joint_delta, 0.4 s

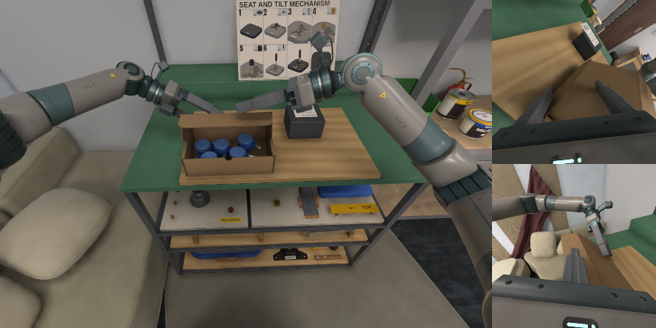R joints 58 37 -42 110 -81 59 -6, 601 -24 248, 14 92 -36, 92 -25 -29, 0. L joints 84 32 -91 64 -39 60 -15, 744 70 113, 0 -82 -57, -49 -50 72, 102. Torso joints 618. Base. Camera 126 -15 548, 69 -3 -72, -5 -100 -1

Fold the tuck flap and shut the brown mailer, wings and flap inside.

R491494478548410470486501 L501500499501499500500500
